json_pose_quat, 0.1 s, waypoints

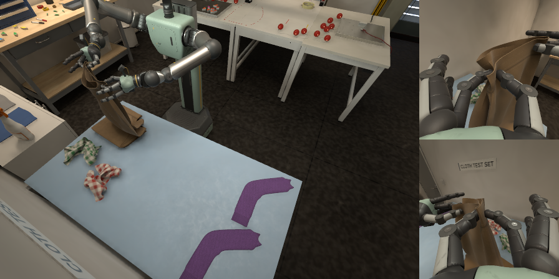R 746 -2 1256, 85 52 -3, 53 -85 1, 2, tips 0 -22 144, 23 78 145, 0 -3 143, -23 78 145. L 778 141 1214, 67 -75 -3, -75 -67 0, 1, tips 0 21 144, 23 -78 145, 0 2 145, -23 -77 146. Base. Camera 1204 968 1824, -52 -30 -80, -49 87 0
{"right": {"position": [0.746, -0.002, 1.256], "rotation": [0.188, -0.690, -0.198, -0.670], "gripper": 0.002, "thumb": [0.000, -0.022, 0.144], "index": [0.023, 0.078, 0.145], "middle": [0.000, -0.003, 0.143], "ring": [-0.023, 0.078, 0.145]}, "left": {"position": [0.778, 0.141, 1.214], "rotation": [0.283, 0.655, -0.295, 0.635], "gripper": 0.001, "thumb": [0.000, 0.021, 0.144], "index": [0.023, -0.078, 0.145], "middle": [0.000, 0.002, 0.145], "ring": [-0.023, -0.077, 0.146]}, "base": [0.000, 0.000, 0.000]}

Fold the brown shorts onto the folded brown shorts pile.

{"right": {"position": [0.754, -0.005, 1.250], "rotation": [0.211, -0.678, -0.213, -0.671], "gripper": 0.000, "thumb": [0.000, -0.008, 0.139], "middle": [0.000, -0.020, 0.132]}, "left": {"position": [0.786, 0.140, 1.207], "rotation": [0.298, 0.639, -0.302, 0.642], "thumb": [0.000, 0.006, 0.139], "index": [0.023, -0.078, 0.146], "middle": [0.000, 0.023, 0.132], "ring": [-0.023, -0.078, 0.145]}}
